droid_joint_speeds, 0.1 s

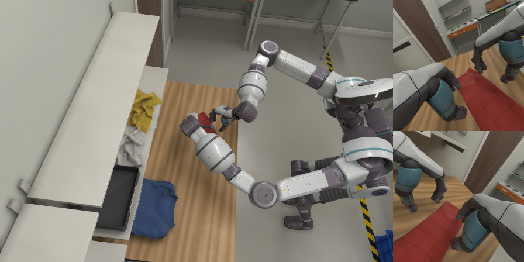R joints 129 32 -94 113 55 -106 129, 754 -71 892, 15 6 -99, 64 -77 6, 55, tips 21 20 153, 30 96 154, 6 96 155. L joints 111 23 -63 69 97 -76 -32, 872 -12 895, -13 -8 -99, -27 96 -4, 55, tips 21 -20 153, 30 -96 155, 5 -96 155. Torso joints 295. Base. Camera 852 932 2194, 1 -59 -81, -99 -10 7

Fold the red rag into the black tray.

[-0.12, 0.05, -0.12, -0.03, -0.19, 0.18, -0.03, 0.54, 0.000, 0.000, 0.000, 0.000, 0.000, 0.000, 0.000, 0.000, 0.000, -0.15, -0.01, -0.04, 0.07, -0.08, 0.17, 0.07, 0.53, 0.000, 0.000, 0.000, 0.000, 0.000, 0.000, 0.000, 0.000, 0.000, 0.008, 0.000, 0.000, 0.00]
